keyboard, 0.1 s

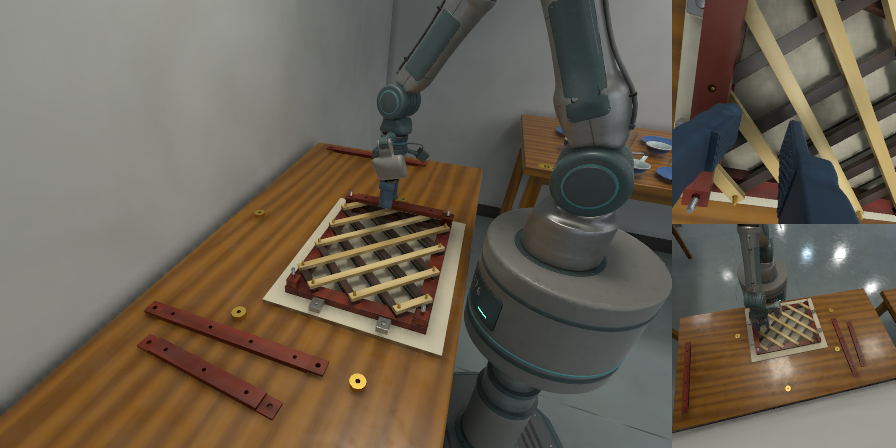R 134 477 810, -4 99 -11, -37 -12 -92, 37. Base. Camera 576, 1 56 83, 100 -2 0

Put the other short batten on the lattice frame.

> a17 s21 e1
